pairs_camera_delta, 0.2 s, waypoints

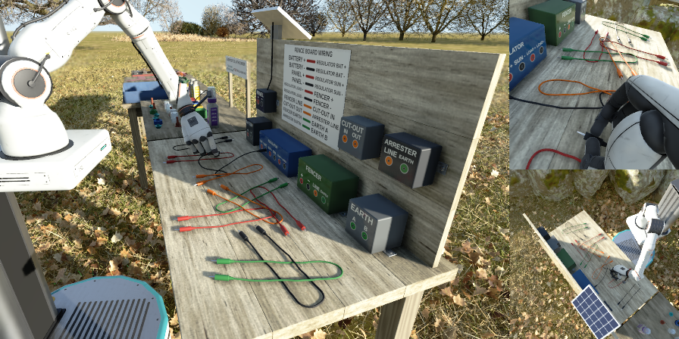R -156 -59 1248, 37 77 51, 28 43 -86, 0, tips 25 53 154, 26 78 156, 9 64 88, -15 62 79, -32 60 71. Base. Camera 495, 0 -91 -42

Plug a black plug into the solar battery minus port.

position x=+0 y=+0 z=-1 rotation rx=+0.0 ry=-0.1 rz=+0.0 thumb thumb_x=+1 thumb_y=+11 thumb_z=-5 index index_x=+2 index_y=-10 index_z=-5 middle middle_x=+0 middle_y=+0 middle_z=-1 ring ring_x=+0 ring_y=+1 ring_z=-1 little little_x=+0 little_y=+0 little_z=-1 | base forward=+1 left=+4 turn_left=+0.0
